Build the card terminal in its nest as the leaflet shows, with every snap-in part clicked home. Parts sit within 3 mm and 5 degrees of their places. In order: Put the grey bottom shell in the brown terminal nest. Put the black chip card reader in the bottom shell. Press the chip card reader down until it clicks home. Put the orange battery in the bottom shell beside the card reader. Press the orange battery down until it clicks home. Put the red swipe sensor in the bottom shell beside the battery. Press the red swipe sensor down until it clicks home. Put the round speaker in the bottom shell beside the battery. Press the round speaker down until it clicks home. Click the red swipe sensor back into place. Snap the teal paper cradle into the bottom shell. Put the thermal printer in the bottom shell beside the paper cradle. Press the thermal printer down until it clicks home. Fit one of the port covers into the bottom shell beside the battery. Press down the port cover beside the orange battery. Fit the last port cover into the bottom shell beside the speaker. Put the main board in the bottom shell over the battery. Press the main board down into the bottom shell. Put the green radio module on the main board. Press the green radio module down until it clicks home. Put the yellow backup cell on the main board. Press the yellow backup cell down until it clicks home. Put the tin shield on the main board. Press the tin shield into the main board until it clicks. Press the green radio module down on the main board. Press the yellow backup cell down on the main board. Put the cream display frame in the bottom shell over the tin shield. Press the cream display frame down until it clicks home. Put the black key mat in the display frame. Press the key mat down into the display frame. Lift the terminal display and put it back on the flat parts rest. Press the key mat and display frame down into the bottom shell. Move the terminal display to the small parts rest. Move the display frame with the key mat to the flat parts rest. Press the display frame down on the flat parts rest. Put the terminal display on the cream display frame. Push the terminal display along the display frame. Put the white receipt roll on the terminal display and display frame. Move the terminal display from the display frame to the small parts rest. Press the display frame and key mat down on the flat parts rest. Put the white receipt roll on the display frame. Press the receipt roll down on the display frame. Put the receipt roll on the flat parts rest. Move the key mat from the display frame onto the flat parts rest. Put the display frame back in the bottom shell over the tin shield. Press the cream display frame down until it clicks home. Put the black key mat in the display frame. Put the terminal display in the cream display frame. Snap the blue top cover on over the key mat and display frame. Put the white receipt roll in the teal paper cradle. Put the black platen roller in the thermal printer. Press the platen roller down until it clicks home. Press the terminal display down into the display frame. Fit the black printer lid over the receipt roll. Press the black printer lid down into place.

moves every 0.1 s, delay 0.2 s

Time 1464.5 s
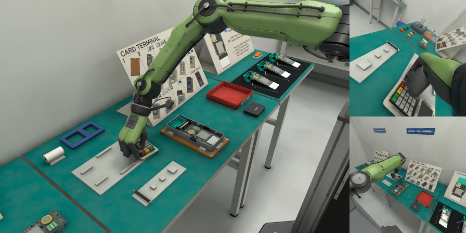C535 R474650411505600497448500415000t521544580i517548625m506544575r490540566e527550452

hold
hold
R501500501500499500500i500499500
R501500502499498499500i500498499
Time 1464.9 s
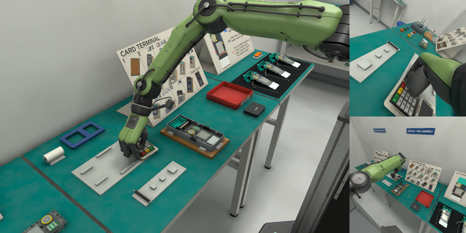C535 R474650411505600497448500415000t521544580i517548625m506544575r490540566e527550451

R501500502i500498499
hold
hold
hold
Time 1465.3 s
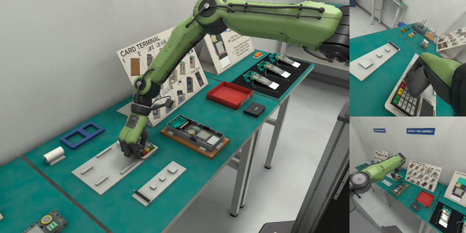C535 R474650412506600496449500414000t521544580i518546624m506544575r490540566e527551452

hold
Ri499502501
hold
Ri499502501
Ri499502501
Ri500501500
